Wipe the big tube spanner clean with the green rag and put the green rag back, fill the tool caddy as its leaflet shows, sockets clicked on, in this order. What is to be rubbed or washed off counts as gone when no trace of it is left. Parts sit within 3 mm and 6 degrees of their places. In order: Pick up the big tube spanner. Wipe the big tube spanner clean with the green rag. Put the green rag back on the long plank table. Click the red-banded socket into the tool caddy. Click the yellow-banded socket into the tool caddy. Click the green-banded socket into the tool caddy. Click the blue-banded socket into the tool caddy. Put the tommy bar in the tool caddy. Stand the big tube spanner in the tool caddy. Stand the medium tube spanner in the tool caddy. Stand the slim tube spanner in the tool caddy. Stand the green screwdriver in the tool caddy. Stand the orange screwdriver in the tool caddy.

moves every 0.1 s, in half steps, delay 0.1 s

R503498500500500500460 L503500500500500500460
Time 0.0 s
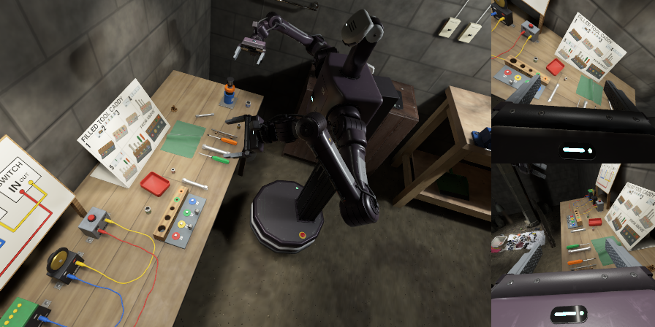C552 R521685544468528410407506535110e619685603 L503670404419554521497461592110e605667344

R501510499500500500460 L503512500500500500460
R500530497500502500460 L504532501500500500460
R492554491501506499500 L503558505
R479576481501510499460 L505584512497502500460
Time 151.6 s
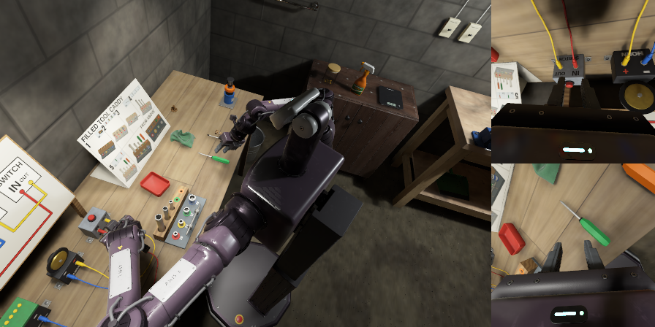C552 R499749454452588503579541546037e602677475 L408742346444576532449499414027e465650259

R505512507526478510500
R503512505526478510500
R505512507527476508500
R503510505527476508500
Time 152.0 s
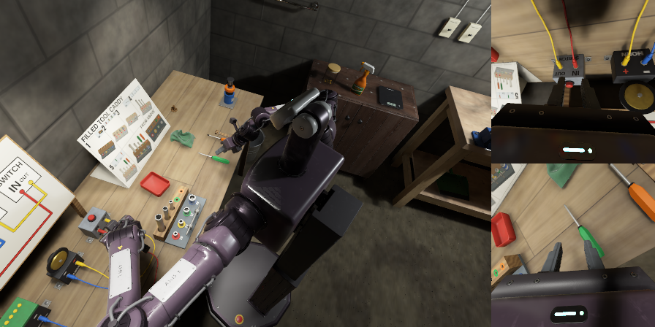C552 R499752456445583511566535567037e607677474 L408742346444576532449499414027e465650259

R505512507526476510500
R503512505526476510500
R503510505527478508500
R503510505527476508500
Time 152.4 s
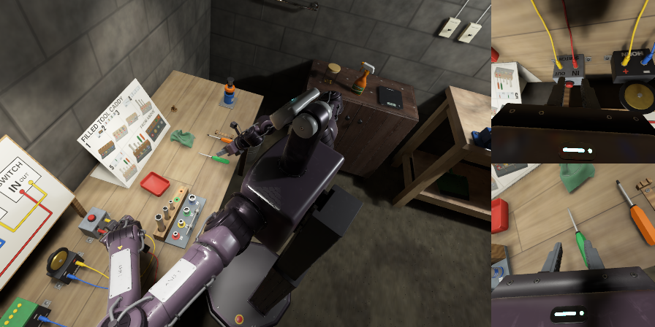C552 R500755457438576517551523583037e612676472 L408742346444576532449499414027e465650259

R503510505526476510500
R503510505526476510500
R503510503526478510500
R503508503520484507500
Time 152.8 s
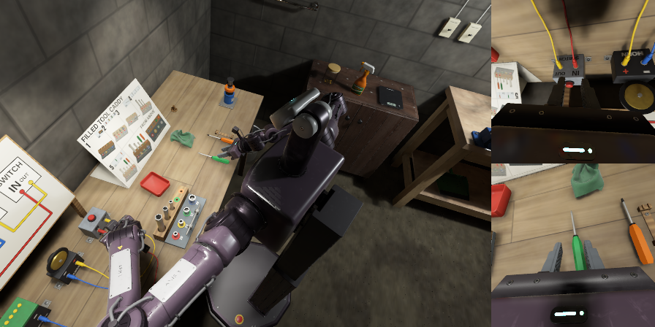C552 R500757459430568520533508594037e615677470 L408742346444576532449499414027e465650259

R503504503514488505500
hold
hold
hold
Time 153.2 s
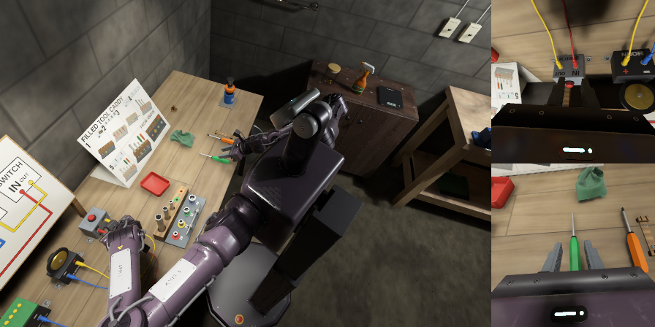C552 R500758459426564520527500596037e616677470 L408742346444576532449499414027e465650259

hold
hold
R503500497
R501500496
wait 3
R504518501
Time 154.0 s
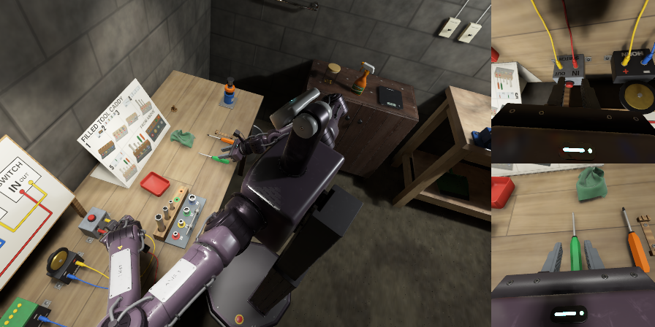C552 R500759459426564520527500596037e615677470 L408742346444576532449499414027e465650259

R504536504
R503542503
R503542500500502500500
R501538499
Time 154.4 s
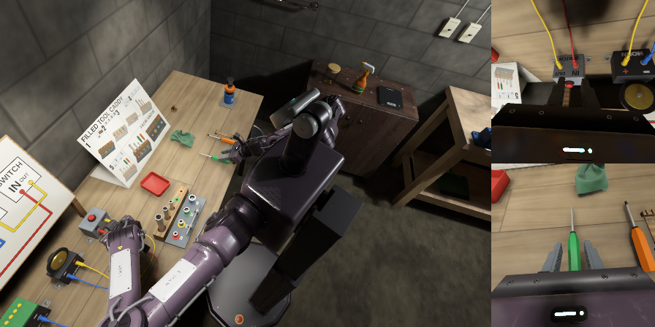C552 R500765459426564520527500596037e614681470 L408742346444576532449499414027e465650259

R503528500
R503514500
R501504499
hold
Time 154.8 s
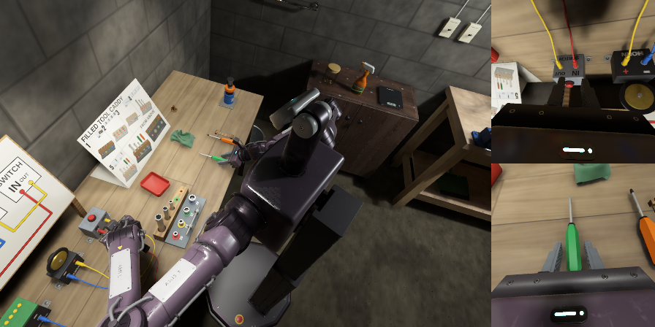C552 R500771459426564521527500596037e611684470 L408742346444576532449499414027e465650259

R503500500500500500463
hold
hold
hold
hold
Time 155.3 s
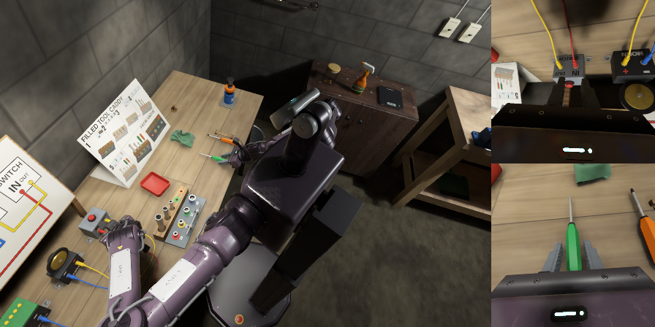C552 R500772459426564521527500596029e611685470 L408742346444576532449499414027e465650259

R501498499
hold
hold
R503478500
R503458500
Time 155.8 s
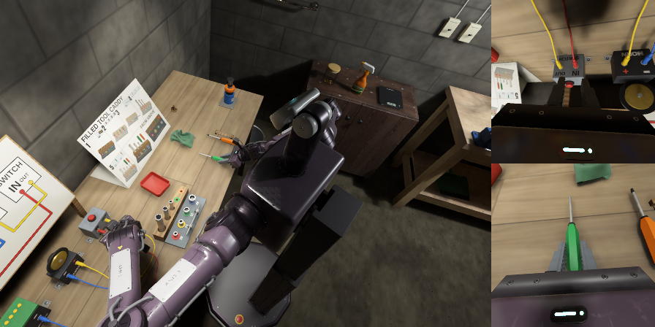C552 R500771459426565521527500596023e611685470 L408742346444576532449499414027e465650259

R501452499
R501458499
R503474500
hold
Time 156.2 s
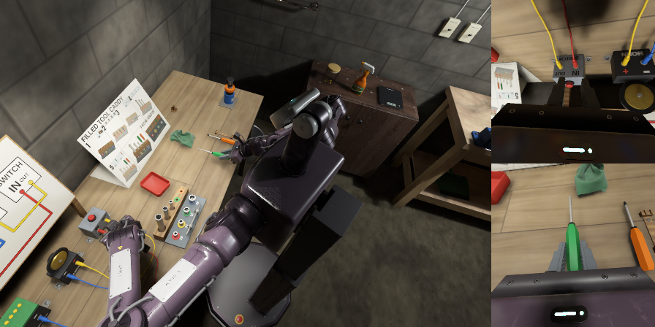C552 R500762459426564521527500596023e615680470 L408742346444576532449499414027e465650259

hold
hold
hold
R497486492496504499500
R490474484490508494500
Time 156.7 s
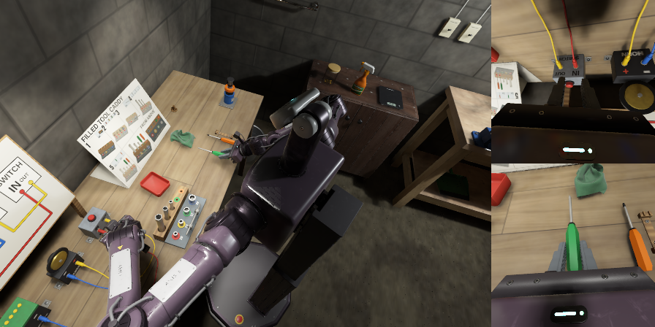C552 R500761459427565521528501596023e615679470 L408742346444576532449499414027e465650259

R484462473482514490500e478492513
R478452465477518487500
R476450460475520486500
R479452460475520486500
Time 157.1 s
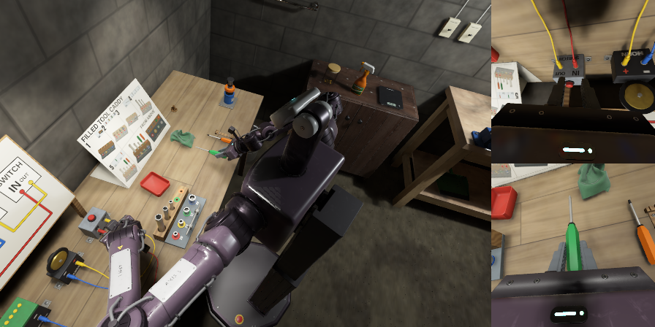C552 R496752453434573518539512591023e611678472 L408742346444576532449499414027e464650259

R478452462475520486500
R478452462474522485500
R478454462474522485500
R479456460474522485500
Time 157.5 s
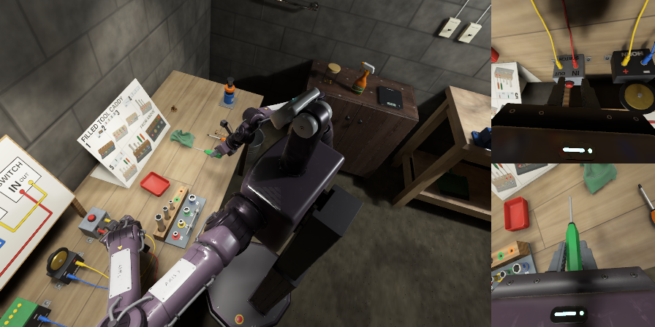C552 R491742444445582513554524580023e595680476 L408742346444576532450499414027e464650259

R478456459474522485500e400476510
R478456459474522485500e407450509
R479458457475520483500e417442504
R479460457474520485500e432442499
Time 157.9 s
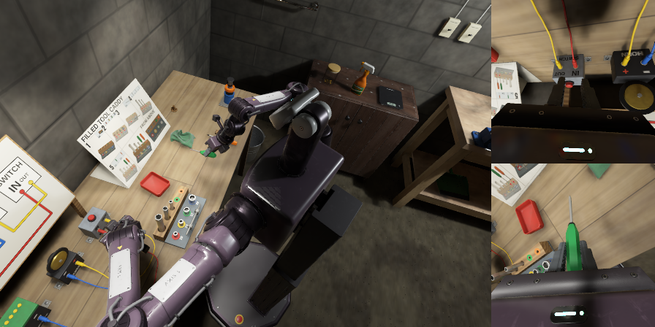C552 R485733436456590504570531565023e575675479 L408742346444576532450499414027e465650259

R478460459472520486500e446442495
R479460460472520486500e450444493
R479462457475522486500e454444489
R479462457475522486500e461446487
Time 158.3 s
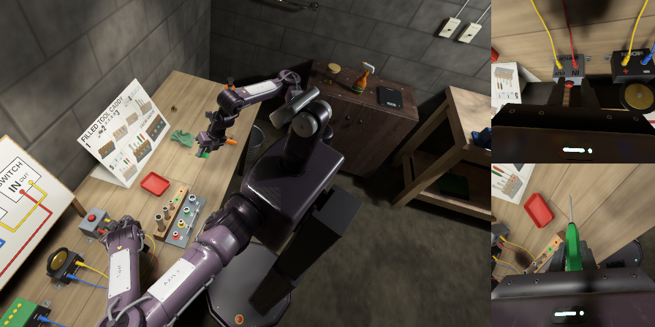C552 R480724426467594492582533546023e562662478 L408742346444576532449499414027e464650259

R478462459474520487500e466450484
R478464459474520487500e469456483
R476468460474520487500e471462482
R476472460474520485500
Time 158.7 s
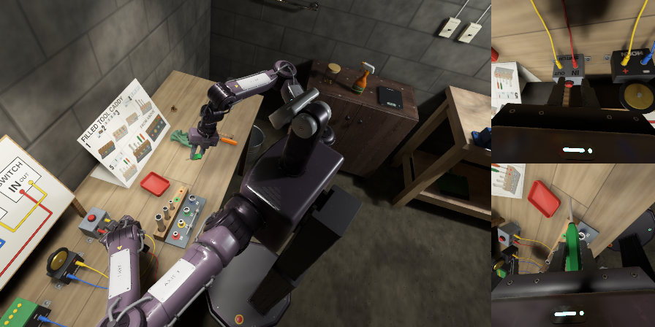C552 R474717417474594478592531525023e554651474 L408742346444576532449499414027e465650259

R478472459474520485500
R478474459474522487500
R478478459474522487500
R478482459474520487500
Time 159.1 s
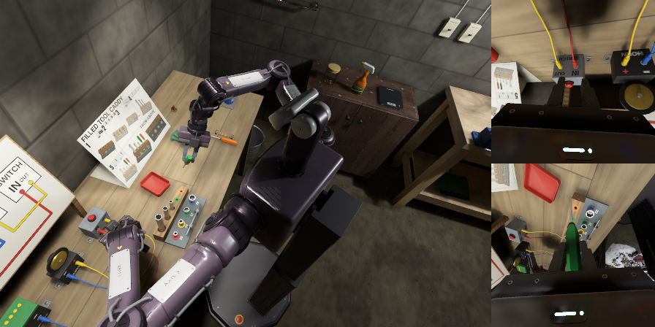C552 R469711408480591463597523504023e547650471 L408742346444576532450499414027e465650259

R476488458474520487500
R476496458474520487500
R475510459475520486500
R476524460475520486500
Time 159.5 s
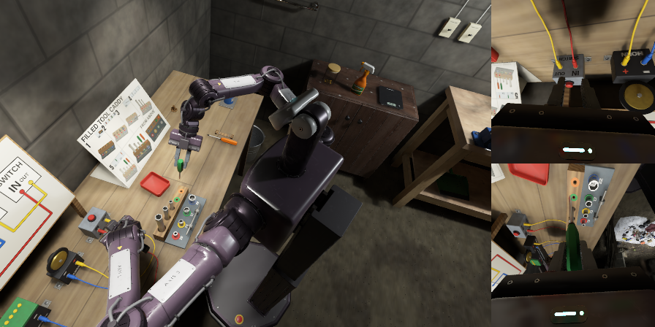C552 R463709398483584449598511486023e542655469 L408742346444576532450499414027e465650259

R479550466478518489500
R486570474483514493500
R493564486490508496500e494538495
R501546496
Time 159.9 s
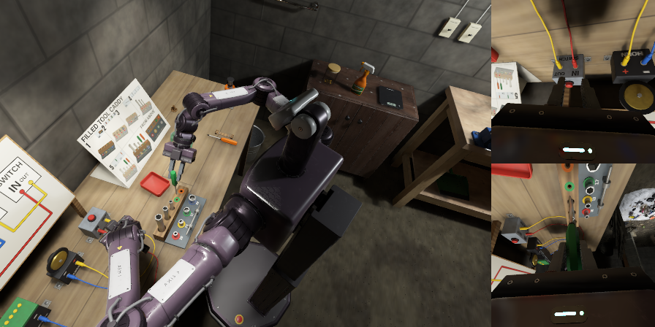C552 R458722392483577439596500473023e538666467 L408742346444576532450499414027e465650259

R503522500
hold
hold
hold
hold
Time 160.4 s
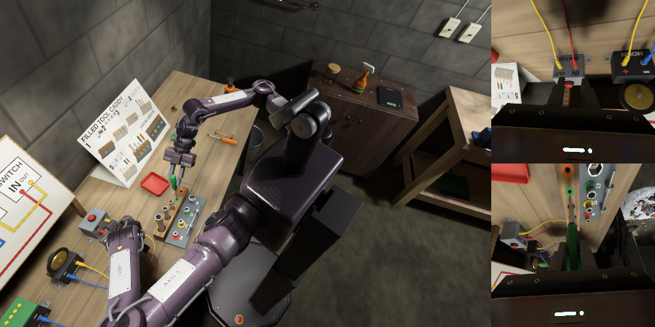C552 R458726391483577439596500473023e538669466 L408742346444576532449499414027e465650259

R506498502
hold
hold
hold
R503506500497502500500
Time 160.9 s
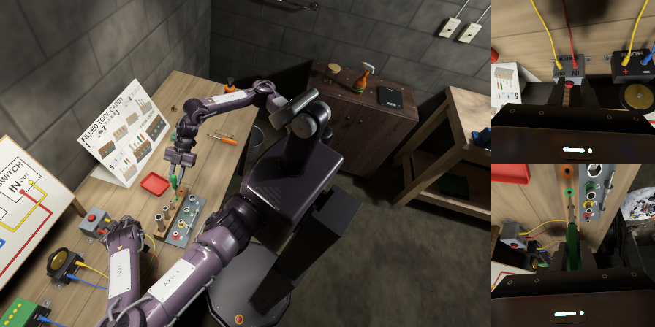C552 R458726392483577439596500473023e538669467 L408742346444576532449499414027e465650259

R503512500
R503514503499500501500
R503516503
R503524500
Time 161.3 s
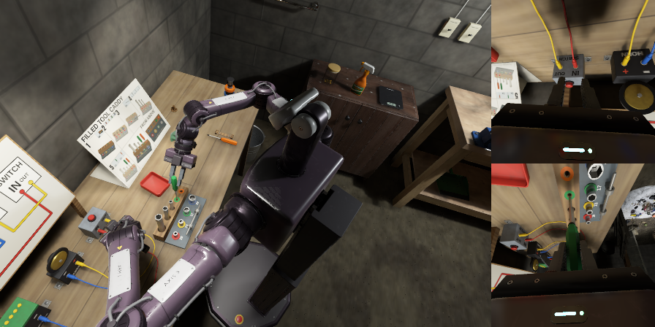C552 R458729392482576438596500472023e539670467 L408742346444576532449499414027e465650259

R504532498
R504538498
R503538500
R501530499503500500500
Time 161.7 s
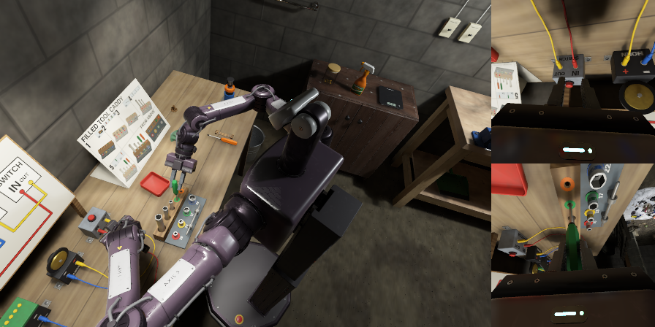C552 R458737392482576438596500472023e539674466 L408742346444576532449499414027e465650259

R501518496
hold
R504502498
hold
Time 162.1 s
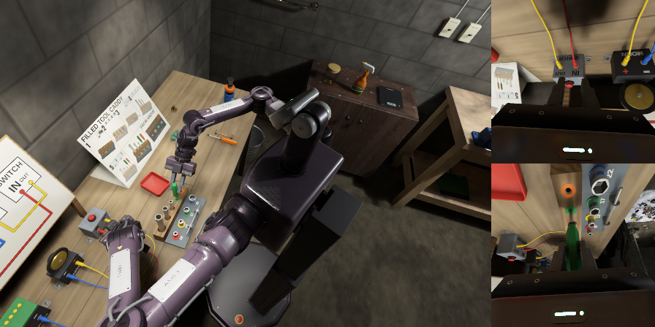C552 R458740391482577439596500472023e538675465 L408742346444576532449499414027e465650259

hold
R504502498500500500510
R504502498500500500508
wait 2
R503498500500500500500
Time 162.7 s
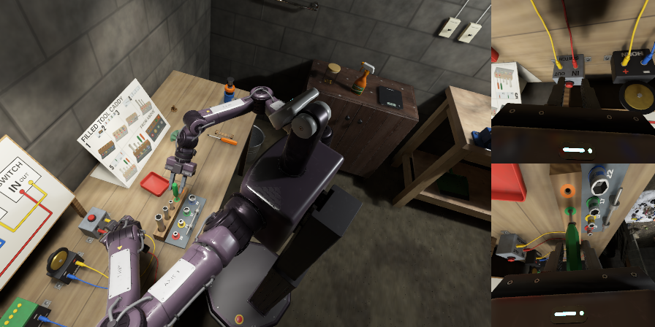C552 R458740391482577439596500472033e537675465 L408742346444576532450499414027e465650259

hold
hold
hold
hold
R505482510
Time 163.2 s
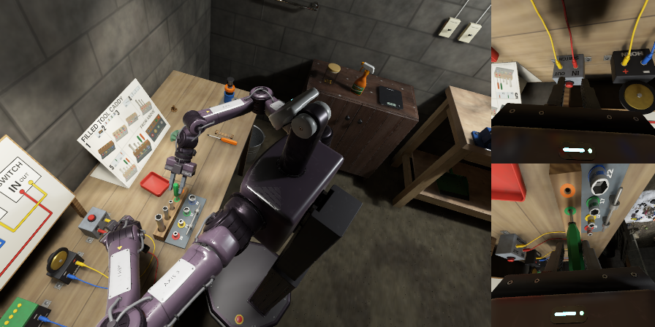C552 R458740391483577439596500472031e537675465 L408742346444576532450499414027e465650259

R508462521
R512448529
R515440529
R525436517
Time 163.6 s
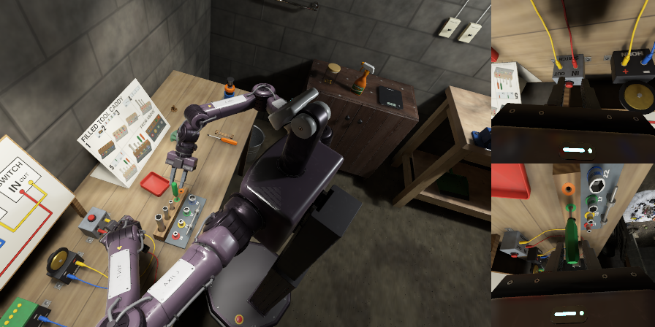C552 R459733395482577439596500472031e540672467 L408742346444576532449499414027e465650259

R537432501503498500500
R552426498507494504500e525460520
R564424506512490508500e537452522
R572428518518484510500e541452517
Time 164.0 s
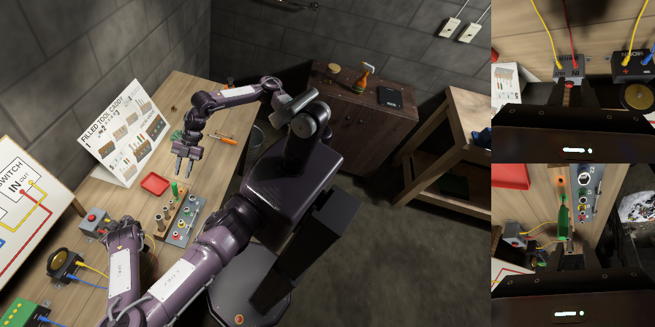C552 R466719397482579441597502474031e546665471 L408742346444576532449499414027e465650259

R574440531522480511500e545452518
R571458541525478511500e549446514
R562468544526478513500e552442511
R558480546528478514500e553454509
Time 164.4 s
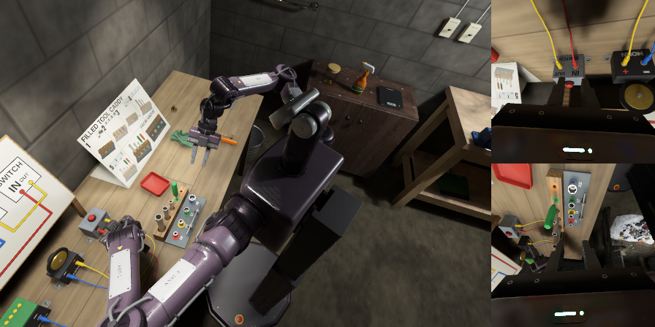C552 R481705403482586452598514488031e557654476 L408742346444576532449499414027e465650259

R553488549526478515500e557458505
R550496552525478514500e560460502
R547500552526478513500e554476502
R544504553528478514500e550494504
